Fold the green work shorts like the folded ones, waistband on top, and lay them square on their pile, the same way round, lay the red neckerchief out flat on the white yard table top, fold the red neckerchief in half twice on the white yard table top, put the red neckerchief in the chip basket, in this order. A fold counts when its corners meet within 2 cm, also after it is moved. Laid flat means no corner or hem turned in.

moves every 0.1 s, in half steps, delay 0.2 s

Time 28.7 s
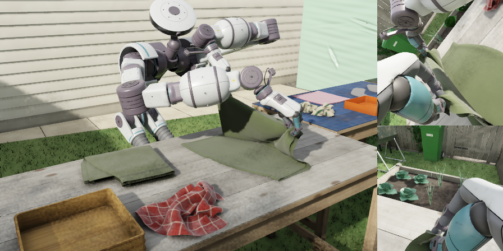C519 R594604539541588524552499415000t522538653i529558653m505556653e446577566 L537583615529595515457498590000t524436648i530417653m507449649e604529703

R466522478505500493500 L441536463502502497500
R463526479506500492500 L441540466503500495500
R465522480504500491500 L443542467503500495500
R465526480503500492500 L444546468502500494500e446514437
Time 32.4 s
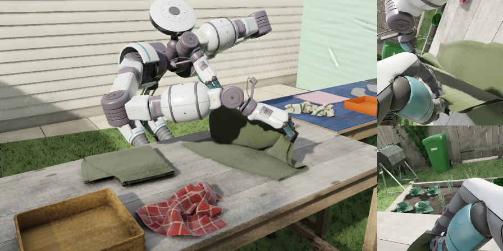C519 R590604536563569536551497414000t521538653i529558653m505556653e431588566 L530586610548583527468488594000t524436648i530417653m507449649e588518688

R524466512501500496500 L546440525508504496500
R525466513502500494500e518488498 L548440526508506496500e517472552
R526468516502500494500 L548444529508506496500e519474553
R531476519503500495500 L553454533509506494500e522482552
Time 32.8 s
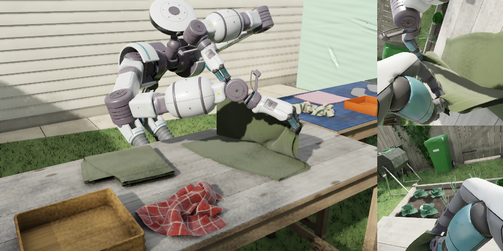C519 R594598539564567537552497414000t521538653i529558653m505556653e435586566 L539574615551581529471485594000t524436648i530417653m507449649e593513698

R537482521505500493500 L559470534512508494500e526492553
R546496525505500493500 L565488536512508494500e531500556
R549508528504500491500 L565504536513508495500e533508553
R548520529504500491500 L557518533512508496500e531514546
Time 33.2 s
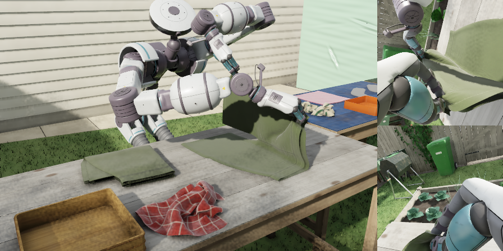C519 R600592543567564538552497414000t521538653i529558653m505556653e439585566 L550564622555577531475480595000t524436648i530417653m507449649e598510709

R540528523504500491500 L546526528512508496500
R530528516505500493500 L531526519508506496500
R520522509 L517524510507504497500
R509510504 L507514505
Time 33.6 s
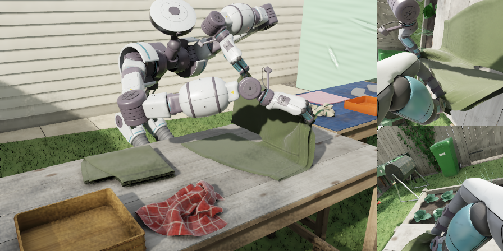C519 R610595548570559540552497414000t521538653i529558653m505556653e446589567 L562567629560573534479473594000t524436648i530417653m507449649e604512718

hold
R499500502
hold
hold
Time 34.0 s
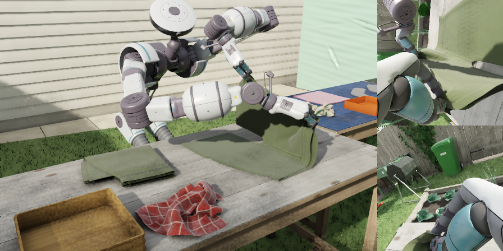C519 R613598550571557541552497414000t521538653i529558653m505556653e448591568 L565570630561571535481470593000t524436648i530417654m507449649e605514719

hold
hold
hold
hold
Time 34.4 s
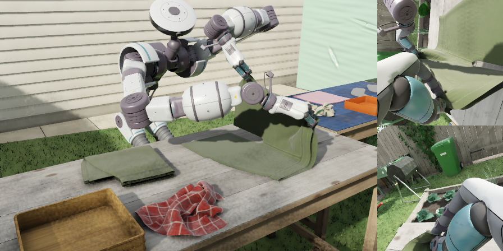C519 R613598550571557541551497414000t521538653i529558653m505556653e448591568 L565570630561571535481470593000t524436648i530417654m507449649e605514719

hold
hold
hold
hold
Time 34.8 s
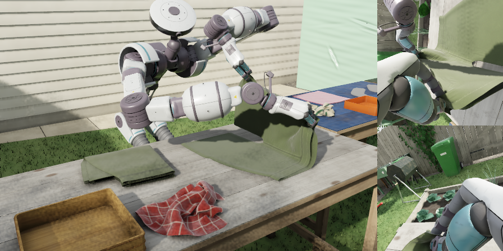C519 R612598550571557541552497414000t521538653i529558653m505556653e448591568 L565570630561571535481470593000t524436648i530417654m507449649e605514719

hold
hold
hold
hold
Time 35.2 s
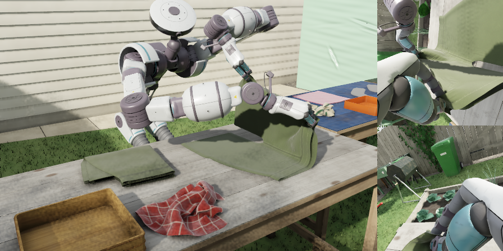C519 R612598550571557541552497414000t521538653i529558653m505556653e448591568 L565570630561571535481470593000t524436648i530417654m507449649e605514719

hold
hold
hold
hold
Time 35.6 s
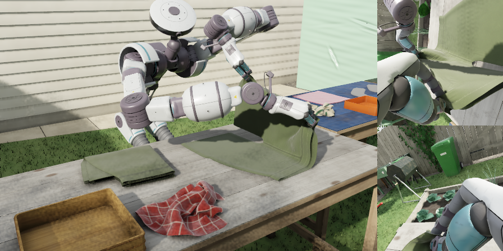C519 R612598550571557541552497414000t521538653i529558653m505556653e448591568 L565570630561571535481470593000t524436648i530417654m507449649e605514719

hold
hold
hold
R493506495501500498500 L491510496
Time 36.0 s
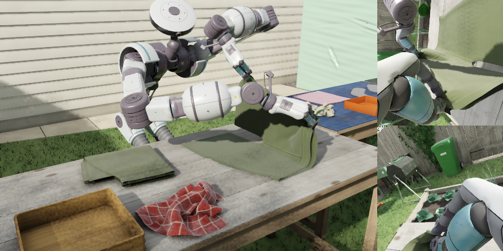C519 R612598550571557541552497414000t521538653i529558653m505556653e448591568 L565570630561571535481470593000t524436648i530417654m507449649e605514719

R487512491 L479522488
R478520487501502498500 L465534480501502498500
R473522483501502496500 L457540474501500496500
R468526482501500496500 L452544474501500496500e473504442
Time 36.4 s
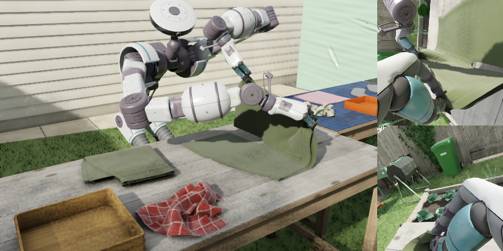C519 R611599549572556541552497414000t521538653i529558653m505556653e447592568 L563572629561571535481470594000t524436648i530417654m507449649e605515717

R468526482 L454544475e472506443
R470526484502500497500 L454544475501500498500e473510444
R473526483 L454544475501500498500e473516442
R472528485502500497500 L454546475502502497500e470516442
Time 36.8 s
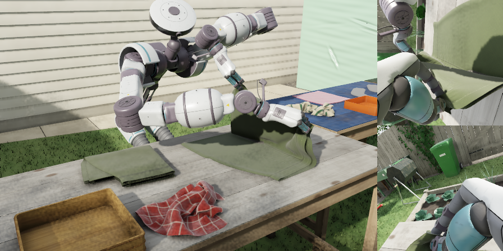C519 R606604546573555541551497414000t521538653i529558653m505556653e441595568 L554580624563569535480470593000t524436648i530417653m507449649e600516706

R470526484 L455544473e469518444
R468528482501500498500 L455546473500500497500e468516445
R473526483 L455544473
R473528483501500498500 L456546476500500500500
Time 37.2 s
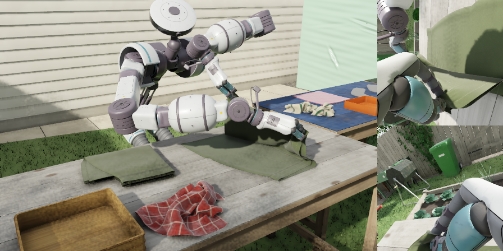C519 R600609543574553542551497414000t521538653i529558653m505556653e435597568 L545589619564568536480469593000t524436648i530417653m507449649e594519694

R473526483 L456546476
R472526485501500498500 L455546473
R473526486 L455546473
R472524485501500498500 L457546474
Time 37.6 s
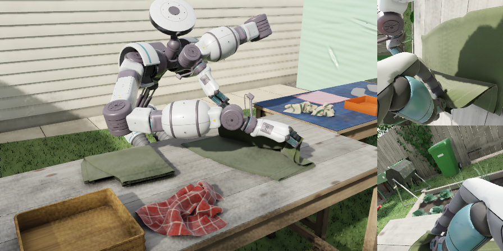C519 R594615539575552542551497414000t521538653i529558653m505556653e429599569 L536598614564567536479470593000t524436648i530417653m507449649e587524684

R473526483e477500501 L456546476
R473528483501500498500 L456546476e474558454
R473524483 L457546474e481584454
R474526484501500498500 L462544478e487594459
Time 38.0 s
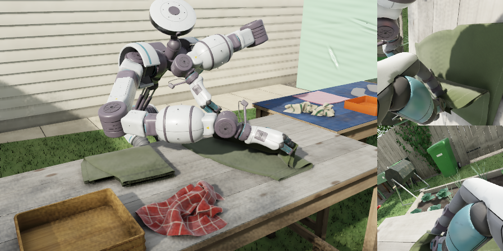C519 R589620536575551542551497414000t521538653i529558653m505556653e425600569 L527608609564567536479470593000t524436648i530417653m507449649e580530674

R479520488e489502502 L468536480e482566467
R484514491e488504504 L473526486
R486512495 L480518491
L488510496
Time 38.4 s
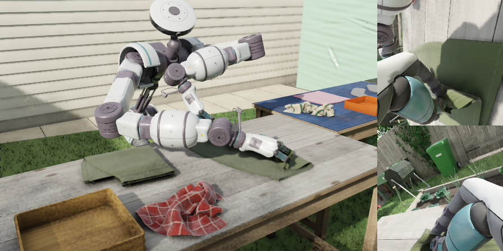C519 R584625533576549543551497414000t521538653i529558653m505556653e421601570 L519616604564568536480470593000t524436648i530417653m507449649e577545666

hold
hold
hold
L500500500
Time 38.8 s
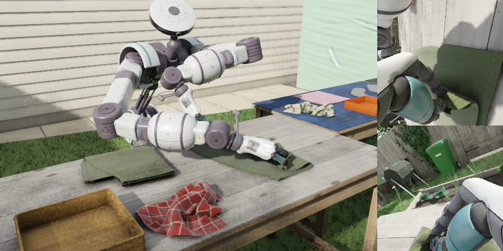C519 R582626532576549543551497414000t521538653i529558653m505556653e419602570 L517619603564567536480470593000t524436648i530417653m507449649e574547664

hold
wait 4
R497504498501500498500 L491506496
R492508494 L483516490501500498500
R487514491502500497500 L473526486
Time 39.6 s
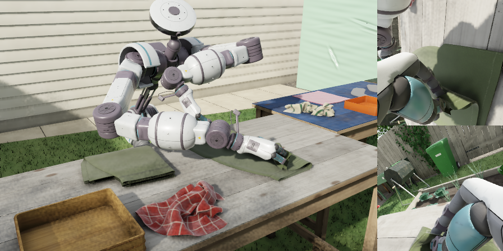C519 R582626532576550543551497414000t521538653i529558653m505556653e419601570 L517619603564568536480470593000t524436648i530417653m507449649e575547664

R485514487502500497500 L468530482e473538476
R484518488503500495500 L465534480501500498500e470556474
R484516488 L464534482e465552473
R484518488502500497500 L464534482502502497500e466542476
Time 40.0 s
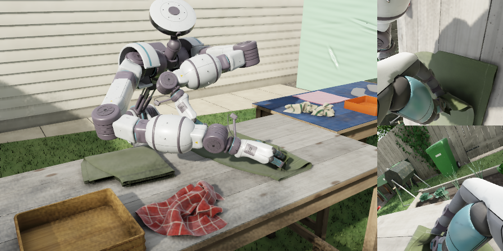C519 R580629531577547543551497414000t521538653i529558653m505556653e418603571 L511624600565567536479470593000t524436648i530417654m507449649e570551660

R484518488502500497500 L464534482e463546476
R485514490502500497500 L467532481e469558481
R487514491502500497500 L470526486501500498500e470546484
R490512493 L477522491
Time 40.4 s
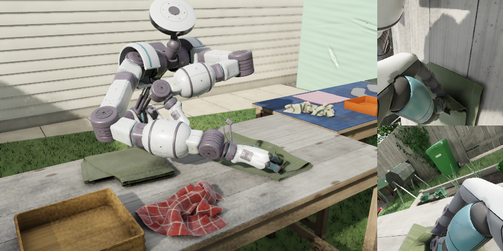C519 R576632528578545544551497414000t521538653i529558653m505556653e416606572 L505630596566565537479469593000t524436648i529417654m507449649e563561655

R493506495501500498500 L483512493
L491508496
hold
hold
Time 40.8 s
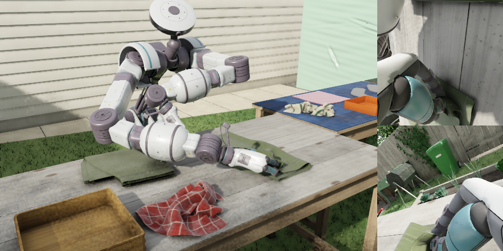C519 R574634527578543545551497414000t521538653i529558653m505556653e415608573 L501634594566565538478468592000t524436648i529417654m507449649e558568653

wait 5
R508492503 L510486507
R513480506499500502500 L522470513
R521466512498500503500 L537450521499500504500
R526456516497500505500 L545440527
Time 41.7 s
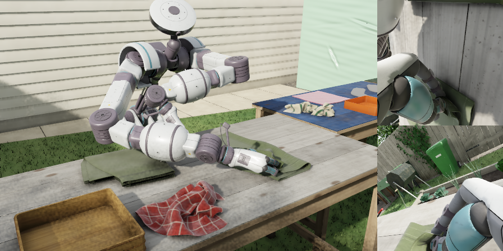C519 R574634527578543545551497414000t521538653i529558653m505556653e415608573 L501634594567565537479469592000t524436648i529417654m507449649e559568653

R527454517495500507500e516460484 L548434529498500503500e557462533
R527454517495500507500e516460484 L549434528499500502500e553454535
R526454516497500505500 L549434528500500503500e547426538
R527456517497500505500 L549436528500500503500e544416541
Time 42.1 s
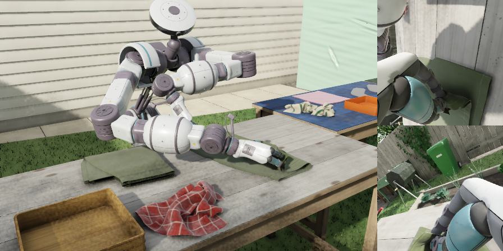C519 R579626530577546544551497414000t521538653i529558653m505556653e417602571 L509623599565567536480469593000t524436648i530417654m507449649e569562658

R530460516e513488495 L551436529e541402546
R531468519498500503500e525488493 L552440530500498503500e536396553
R532464518498500503500 L554434528499498502500e527382558
R530462516498500503500 L551436531e525386565
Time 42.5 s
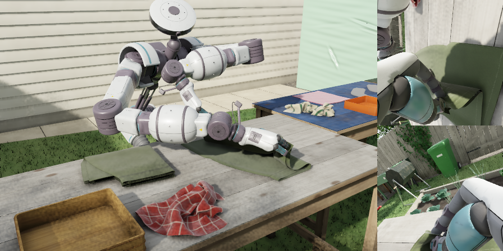C519 R584618533575550543551497414000t521538653i529558653m505556653e421597569 L519610604564568536481469593000t524436648i530417654m507449649e578547666

R531468519498500503500 L550440533500500503500e530414565
R532464518498500503500 L552436530499500504500e537442565
R532466518 L555440529
R532466518498500503500 L554440531
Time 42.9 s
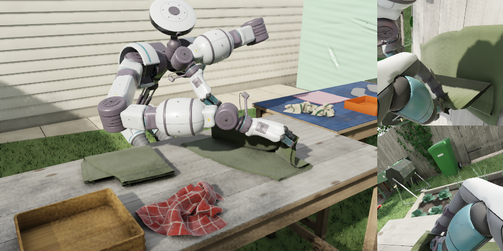C519 R590611537574552543552497414000t521538653i529558653m505556653e426594568 L529598610564568535481470593000t524436648i530417654m507449649e583525679

R532466518 L552440530499498502500
R529464518498500503500 L552438530
R529466518 L551438531
R532464518498500503500 L554438531502500501500e530474565
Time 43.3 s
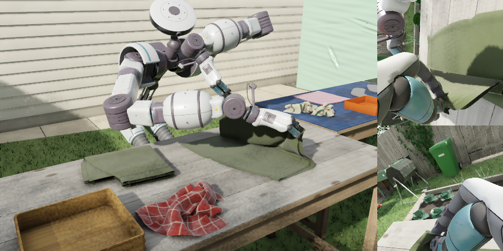C519 R597604540573554542552497414000t521538653i529558653m505556653e432592567 L540586616562570535481470594000t524436648i530417654m507449649e592519692

R530466516 L552440530500500503500e529476567
R533468519499500502500e533480499 L554444531499500502500e529480567
R541492525e539490501 L559468537e536496567
R551514529 L562494537e536508563
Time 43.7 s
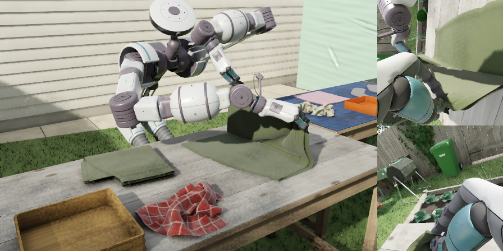C519 R603597544572556541552497415000t521538653i529558653m505556653e439589566 L551573622561571535481470594000t524436648i530417654m507449649e598515705

R537534521 L539522521e524518532
R511536505502502497500 L506536499501500498500e503514492
R481536489503502495500 L467548481503500495500e485512455
R466532478503500492500 L446550469e473512434
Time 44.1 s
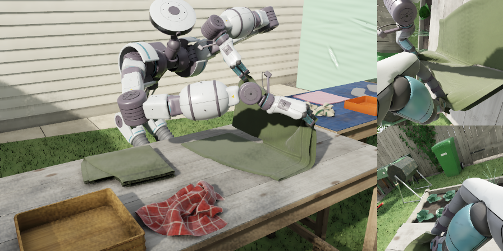C519 R611598549571557541552497415000t521538653i529558653m505556653e446589567 L562571629561572534481471594000t524436648i530417654m507449649e605515716

R462532478502500494500 L438554466503500495500e467514425
R465534480503500495500 L443556467e464516426
R467534481503500495500 L444558468502500497500e462518426
R468534480505500493500 L444556468e459518429
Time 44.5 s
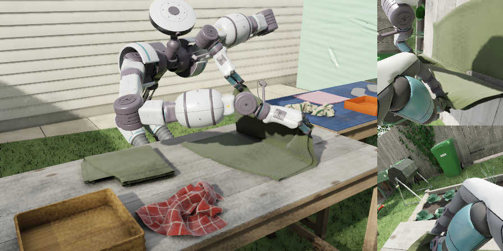C519 R606605546574553542551496414000t521538653i529558653m505556653e440593567 L554580624563569535481470593000t524436648i530417654m507449649e600518705

R465534480503500495500 L443556467501500498500
R467532481503500495500 L443556467
R468532482 L443558470
R469534481502500497500 L448558470
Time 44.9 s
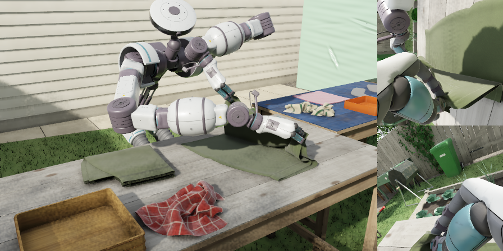C519 R600612542576549543551497414000t521538653i529558653m505556653e434596568 L543592617564567537480469593000t524436648i530417654m507449649e592522691

R469532481502500497500 L448558470
R468532480503500495500 L446558469e456532444
R467532481 L444558468e456542444
R468532482502500497500 L446558469e469578446
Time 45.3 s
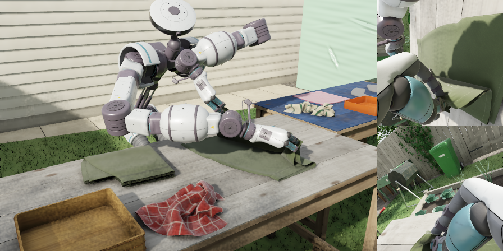C519 R594618539577547544551497414000t521538653i529558653m505556653e428599569 L532604611564567537480469593000t524436648i530417654m507449649e585529678

R470534484502500497500 L448560470500500500500e472596446
R474532481502500494500 L450560470e463584452
R476532483 L448562470500502497500e459584454
R477532484502500497500 L448562473501502496500e458582458
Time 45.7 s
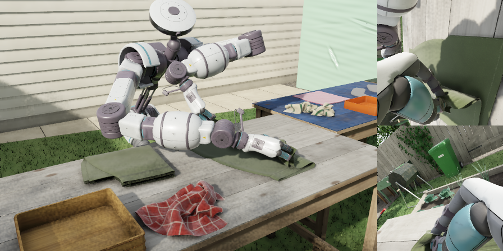C519 R587625535578544544551497414000t521538653i529558653m505556653e423602570 L521615605564567537479469593000t524436648i530417654m507449649e577543667

R480528486502500497500 L453560476e461578465
R485526490502500497500 L463552479502500497500e467574474
R490518490 L472542485e474558481
R493514493501500498500 L478528489e478534487
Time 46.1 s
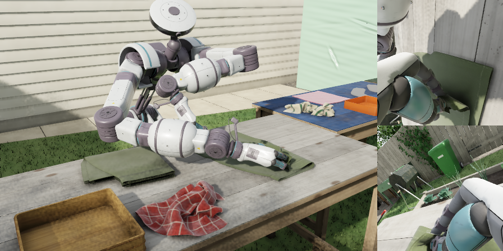C519 R582631532579542545551497414000t521538653i529558653m505556653e420607572 L511627599565566537479468593000t524436648i530417654m507449649e569558658

L489514495
L494504501500502500500
L499500502
hold
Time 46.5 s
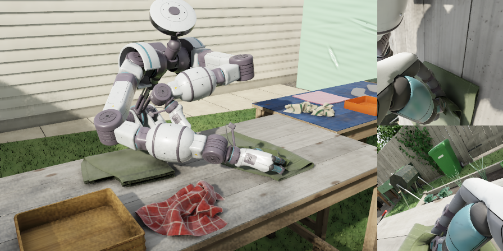C519 R581634530579540546551497414000t521538653i529558653m505556653e419610573 L506634597566565538478468592000t524436648i529416654m507449649e564567655

hold
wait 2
Rt503525492i500487494m501498498 Lt500491495i500513496m500496501
R501498498t501510497i501506500m500513501 L500498500t499511502i500504499m499483505
R500496497t500492500i500527502m499525502 L498496499t497535506i500494501m499471506
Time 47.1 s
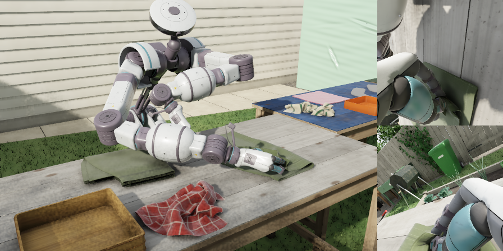C519 R581634530579540546551497414000t521538653i529558653m505556653e419610573 L506634597566565538479468592000t524436648i529416654m507449649e564567655

Rt500484501i499530502m500529502 L498494499t497542506i500491501m499466505
R498496499t500479501i498525500 L500494500t498534503i500489501m500476501
Rt500488501i499515499m501515500 L500496500498500499500t500515500i500494500m500484500
R498498499t500496500 L500496500i500498500m500491500
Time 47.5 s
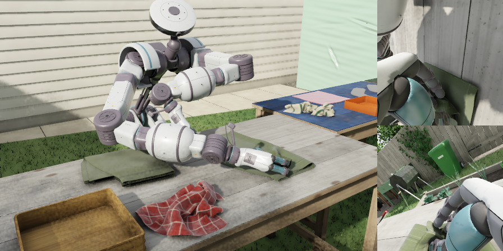C519 R580633530579540546551497414033t521529653i530583655m505582654e419610573 L506633597566565538479468592034t521469654i529410655m506418655e564566655

R498498499t500501500i500503500 L498496499
hold
hold
hold
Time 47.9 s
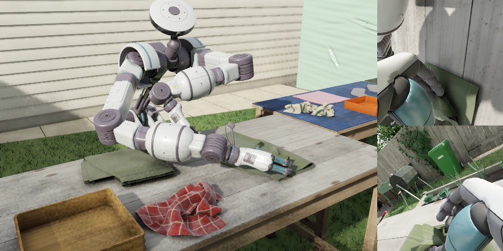C519 R580633530579540546551497414050t521522653i529593654m506593654e419609573 L506632597567565537479469593050t522478653i530406655m506407654e564566655

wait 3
R486496495499500502500 L492494494499500502500
R470490486497500505500 L484486488498500506500
R452480478497500508500 L473474483497500508500
R445472473495500511500e457460494 L471466482496500509500
R445466471492500514500e460450491 L474460484492500511500
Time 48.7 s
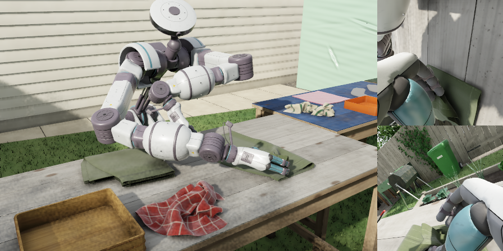C519 R576632528579542545551497414050t521523653i529593654m506593654e416608573 L503630595565567537480469593051t522478653i530406655m506407654e563566655

R449458469490500517500e465444490 L484456488491500516500e510482507
R454452472488500521500 L490450493491500516500e519466511
R462442478487498522500 L495446497490498517500e523444516
R471444492487498525500 L500448500487496518500e528434522
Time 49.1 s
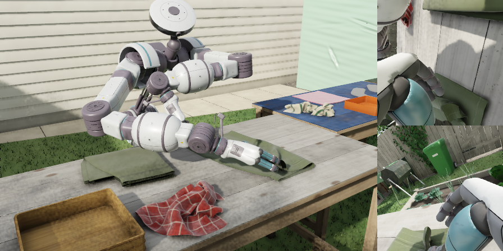C519 R565625522574552542551497414050t521523653i529593654m506593654e409599571 L498623592559574533482472594051t522478653i530406655m506407654e562564654

R482442502486500527500 L506448502483494520500e534434529
R486446512484500530500 L514454508482492522500e546456535
R488444514481500531500 L521456512482492522500e554466541
R488450516482500529500 L524460515483492520500e553462543
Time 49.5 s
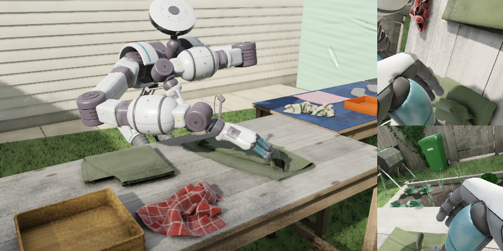C519 R559615521564568537552498414050t521523653i529593654m506593654e406588569 L498613592548583527483479596051t522478653i530406655m506407654e568552659

R490452515485500524500 L522462513486492517500e545468540
R488460514490500517500 L517470510489494512500e537484531
R490476510494498513500e501484498 L513482509493496510500e527500521
R495490504497498508500 L508492503
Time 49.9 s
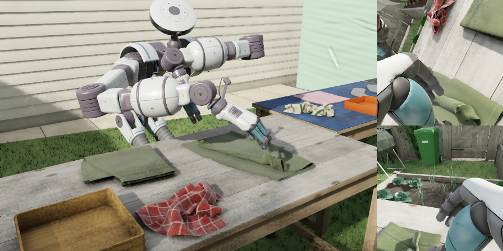C519 R557605523550582528552498414050t521523653i529593654m506593654e407580568 L502605594535591519480487597051t522478653i530406655m506407654e578544667

hold
hold
hold
hold
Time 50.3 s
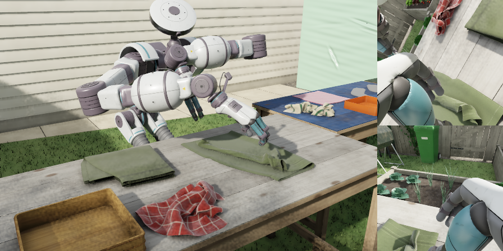C519 R555603524546585527552498415050t521523653i529593654m506593654e407578567 L503603595532593518479489597051t522478653i530406655m506407654e581544670

hold
R511502508498500503500t500498500i500502500m500502500 L520500509498500503500
R522502518494498508500t500495500i500505500m500505500 L543498518496502509500
R537504531491494513500t500491500i500508500m500508500 L571496531492504514500
